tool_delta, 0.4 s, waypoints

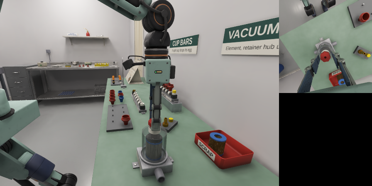R 47 197 377, 1 100 0, -2 0 100, 50. Camera 366, 0 29 96, 100 0 0

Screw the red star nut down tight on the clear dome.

R500500500500500495475
